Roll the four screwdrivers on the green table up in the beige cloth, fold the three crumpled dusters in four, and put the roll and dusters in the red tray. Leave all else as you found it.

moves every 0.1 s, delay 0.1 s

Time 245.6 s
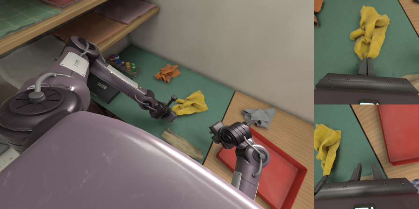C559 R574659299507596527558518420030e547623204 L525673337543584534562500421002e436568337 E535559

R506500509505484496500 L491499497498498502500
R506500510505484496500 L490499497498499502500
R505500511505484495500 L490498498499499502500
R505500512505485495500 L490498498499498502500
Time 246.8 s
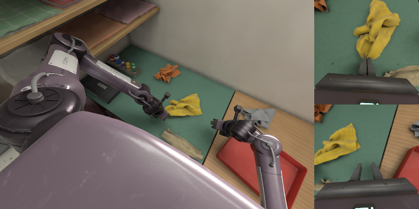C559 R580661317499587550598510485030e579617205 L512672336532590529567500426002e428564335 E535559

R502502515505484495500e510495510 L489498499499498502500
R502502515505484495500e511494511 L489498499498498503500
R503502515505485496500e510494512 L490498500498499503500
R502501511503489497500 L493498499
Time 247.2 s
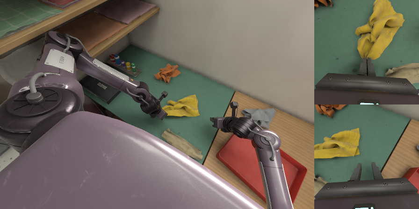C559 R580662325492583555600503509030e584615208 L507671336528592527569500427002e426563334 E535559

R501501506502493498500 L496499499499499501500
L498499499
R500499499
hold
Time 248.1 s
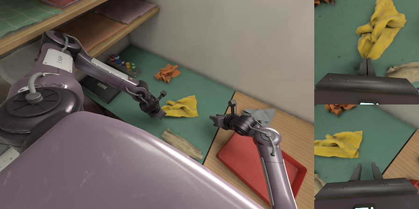C559 R580663328487581557597500523030e586613211 L505671336527593526569500428002e425562334 E535559

R493504506504487502500
R492507507504486502500
R492509507504487502500
R490510508504486502500
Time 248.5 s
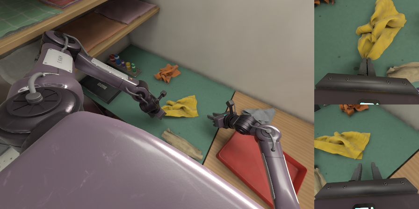C559 R577666331474578557591501541027e588612215 L505671336527593526569500428002e425562334 E535559

R488511508504486503500
R488513508504487503500e506490522
R489514508504487502500e509487524
R490514508504487501500e507486528
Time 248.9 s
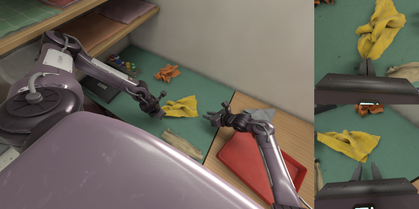C559 R572672335459573555581501559027e590609222 L505671336527593526569500428002e425562334 E535559

R489514508503488502500e503485530
R489514508503489502500e499485533
R489514507503490502500e495483536
R489515506502491502500e491480539
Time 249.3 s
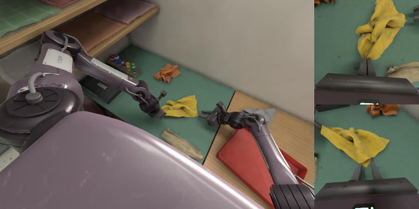C559 R568677339448569550570500572027e591602235 L505671336527593526569500428002e424562334 E535559

R491515506501493502500e486479540
R495510504501496500500e487486529
R499505501e491493515
R499503498
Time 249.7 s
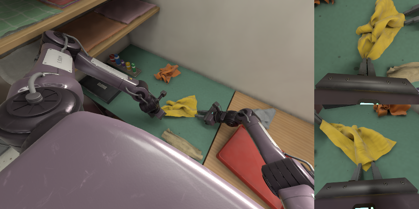C559 R564684342441567546561499579028e587595249 L505671336527593526569500428002e425562334 E535559

R499503498500501500500
hold
hold
R499503498499501499497
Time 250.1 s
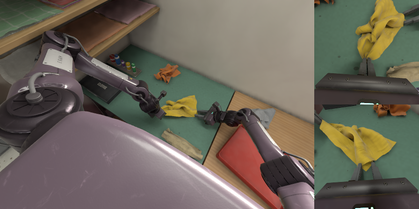C559 R564684343441566546561500579028e586595251 L505671337527593526569500428002e425562334 E535559

hold
hold
hold
R500503499500500499497
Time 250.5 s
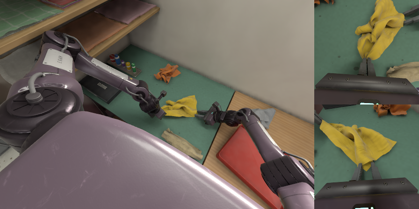C559 R564684343441567546561500579025e587595251 L505671337527593526569500428002e425562334 E535559

hold
R500503499501501499497
hold
R500503499500501499497
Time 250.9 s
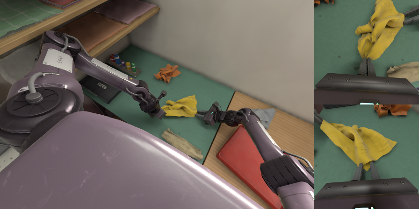C559 R564684342441567546561500579021e587595251 L505671337527593526569500428002e425562334 E535559

hold
R501503499500501499497
hold
R501503499500501499497
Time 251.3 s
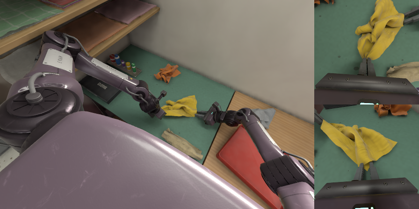C559 R564684342441567545561500579017e587595251 L505671337527593526569500428002e425562335 E535559

hold
R501503499500501499497
hold
R501503500500501499497
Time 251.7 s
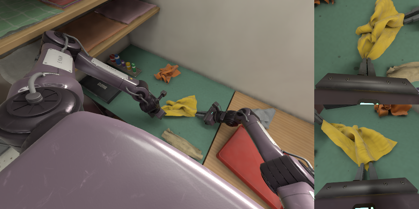C559 R564684342441567545561500579013e586595251 L505671337527593526569500428002e425562335 E535559

hold
R501503499500501499497
hold
R501503499500501499497
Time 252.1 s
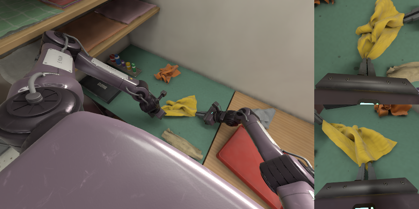C559 R564684343441567545561500579008e586594251 L505671337527593526569500428002e425562334 E535559

hold
hold
hold
R502503499500501499497
hold
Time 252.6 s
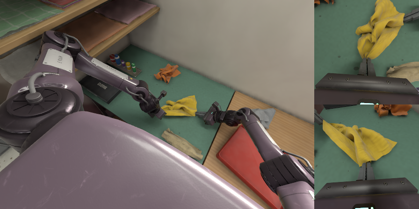C559 R564684343441567546561500579000e586594252 L505671337527593526569500428002e425562335 E535559

hold
R502498495500504499500 L502498502501499499500
R503491491500506500500e522510465 L505497506502497498500
R504481485500509500500e528510456 L509495510502495498500
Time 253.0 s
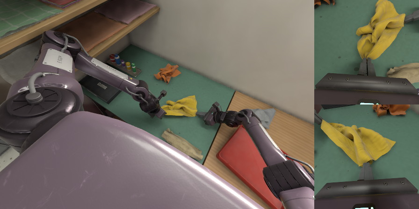C559 R564683341443567547564500577000e588596247 L506671337527592527570500429002e425562334 E535559

R504476482500512499500e527507451 L510494511503494498500
R504475481500514499500 L509493512503495498500
R502476481499515500500 L507493514503497497500
R501479483499515500500 L506494515503498497500
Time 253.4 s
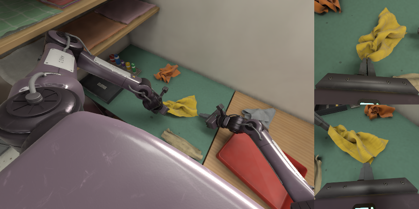C559 R566673334453568557577500564000e599599227 L510668343528590533575500434002e426563335 E535559

R500482484499515499500 L505494514503498498500
R499486485499515499500 L504493513503497498500
R499489486499515499500 L502493511503497498500
R498494489499511499500 L500495507502498498500
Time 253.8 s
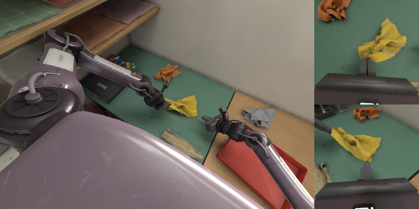C559 R566666327469570564590500544000e602601211 L512666350530588538578500437002e426562335 E535559

R498497493499506500500 L500497503
R499499497500503500500 L500499501501500499500
L500499500e503497502
Le504499501
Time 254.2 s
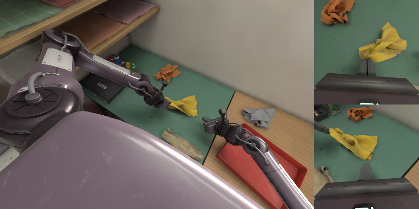C559 R566665325475571566594500535000e602602206 L512665352531586540579500438002e425562335 E535559

hold
hold
hold
B500492500
B500479500
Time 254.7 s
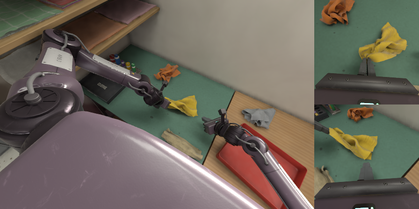C559 R566665325475570566593500536000e602602206 L512665352531586540579500438002e426561335 E535559

B500469500
B500469500
B500481500
hold
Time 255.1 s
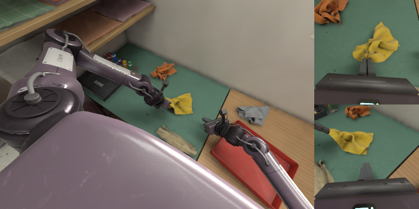C559 R566665325475570566593500536000e602602206 L512665351531586540578500438002e426561335 E535559

hold
hold
hold
hold
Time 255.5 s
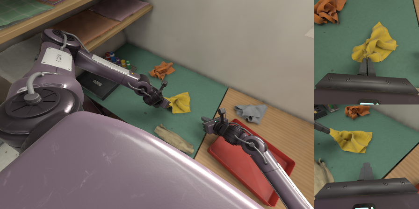C560 R565665325475571566593499536000e603602206 L512665352531586539579500438002e426561334 E535559

hold
hold
hold
hold
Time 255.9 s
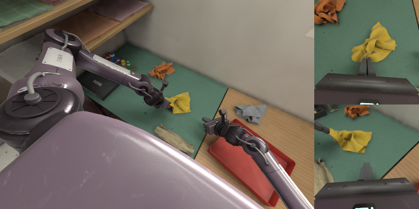C559 R566665325475570566593500536000e601602207 L512665352531586540578500438002e425561335 E535559

hold
hold
hold
hold
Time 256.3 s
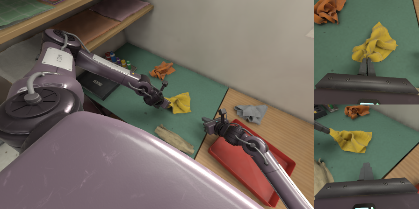C559 R566665325475571566593500536000e602602206 L512665351531586540579500438002e426561335 E535559

R500499501498503500530
R498499503496506500500
R497500505494509500500
R496500507493511500500
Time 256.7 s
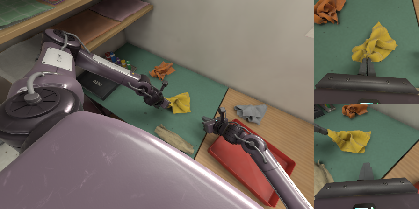C559 R565665326478573565595501531005e601602208 L512665352531586540578500438002e425561335 E535559

R496501508492511500500
R496501508492511500500
R496501507492512500500
R496502507492512500500
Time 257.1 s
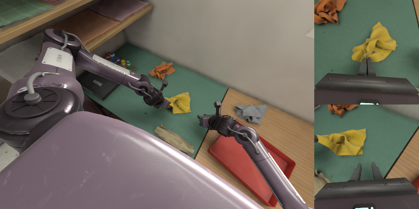C559 R564666330487579560599503517030e597605215 L512665351531586540578500438002e426561335 E535559

R496502508492511500500
R497503508492512500500
R497503507492512499500
R496503507492511500500
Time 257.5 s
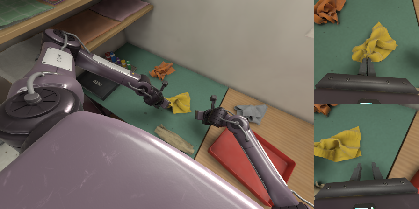C559 R562667334497586551600505498030e591607225 L512665351531586540578500438002e426561335 E535559

R496504508493511500500
R496504508492512500500
R496504507492512500500
R495505507492511500500
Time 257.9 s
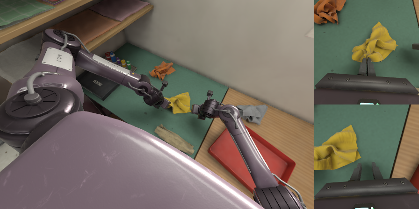C559 R560669338507592538597502477030e582608235 L512665351531586540579500438002e426561335 E535559

R496506508493511501500
R496507508493512503500
R496510507493512505500
R496512507494511505500
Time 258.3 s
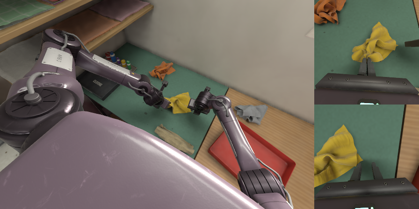C559 R558673342510596525592501460030e573606245 L512665351531586540578500438002e426561334 E535559

R496515506495510505500
R496516506496509504500
R496517505497506503500
R497517504
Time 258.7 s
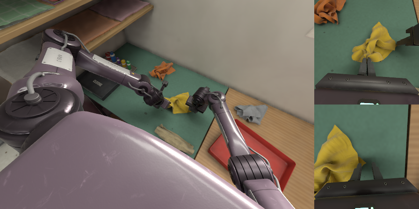C559 R556680345506599515584503446030e566601254 L512665351531586540578500438002e426561334 E535559

R499513502
R500507499
hold
hold
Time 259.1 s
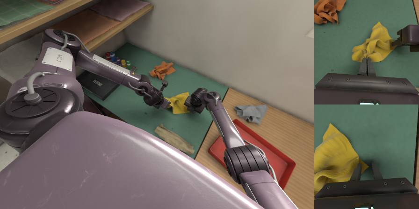C559 R556685347505599514583504444030e563598259 L512665351531586540578500438002e426561334 E535559

hold
R500503497499501499497
hold
R500503497500500500500
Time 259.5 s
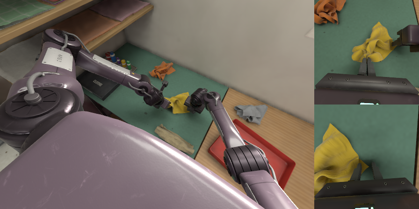C559 R555685348505599513583504444030e563598259 L512665351531586540578500438002e426561335 E535559

hold
hold
hold
hold
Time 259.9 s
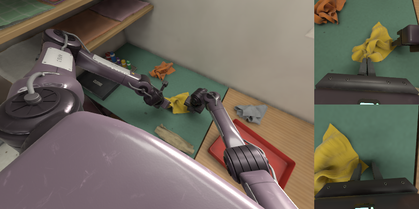C559 R555685348505599514583504444029e563598259 L512665352531586540578500438002e426561335 E535559

R501503496499500499497
hold
R502503496500500499497
hold
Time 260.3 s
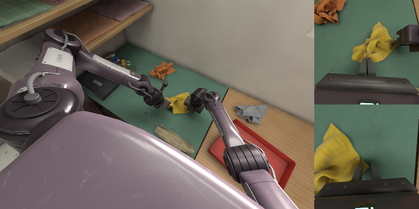C559 R555685348505599514583504444024e563597259 L512665351531586540578500438002e426561335 E535559

R502503495499501499497
hold
R502503496499500500497
hold
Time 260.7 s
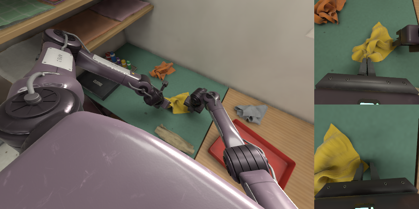C559 R555685348505599514583504444019e563598259 L512665351531586540578500438002e426561335 E535559

R503503495500500499497
hold
R503503495499501499497
hold
